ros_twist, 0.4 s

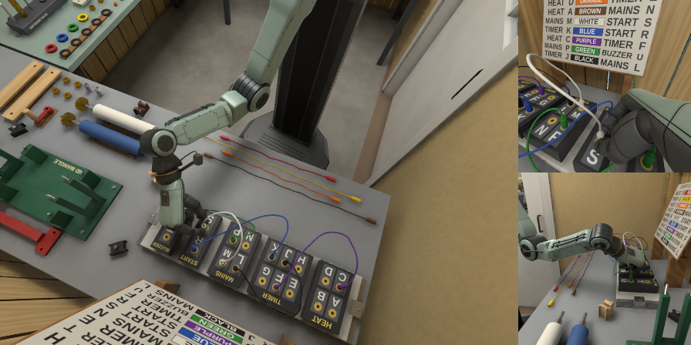R 713 36 84, -8 52 -85, 98 22 4, 0, tips 20 42 148, 22 69 150, 8 53 78, -14 50 72. Base. Camera 790 249 852, -36 -19 -91, -50 86 2

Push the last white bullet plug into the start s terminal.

twist: {linear: {x: 0.006, y: -0.028, z: 0.068}, angular: {x: 0.02, y: -0.01, z: 0.02}}
gripper: {position: 0.014}
thumb: {thumb_x: 0.000, thumb_y: -0.018, thumb_z: 0.005}
index: {index_x: -0.004, index_y: 0.018, index_z: 0.005}
middle: {middle_x: 0.000, middle_y: -0.001, middle_z: 0.018}
ring: {ring_x: 0.000, ring_y: -0.009, ring_z: 0.011}
cmd_vel: {linear: {x: 0.000, y: 0.000}, angular: {z: 0.000}}
